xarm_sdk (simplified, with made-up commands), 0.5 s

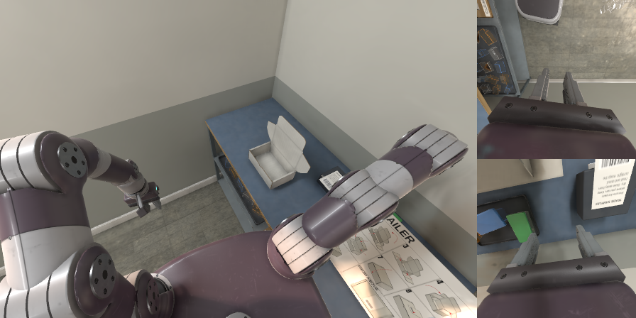R 169 -682 167, 1 -2 -100, 99 16 1, 74. L 366 197 182, -4 0 -100, 1 100 0, 30. Base. Head -18 53. Camera 12 -26 839, 57 -18 -80, -31 -95 0
right.set_servo_cartesian([169.1, -681.8, 166.6, 179.5, 1.5, 99.2])
right.set_gripper_position(667)
left.set_servo_cartesian([366.1, 197.4, 182.2, -179.9, -2.5, 179.6])
left.set_gripper_position(269)
base.move(0.0, 0.0, 0.0)
head.move(-17.9, 53.1)

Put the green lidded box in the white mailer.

right.set_servo_cartesian([72.3, -712.8, 113.6, 180.1, 2.3, 99.3])
left.set_servo_cartesian([365.7, 197.8, 182.3, -179.9, -2.5, 179.6])
base.move(-0.1, -0.1, 0.0)
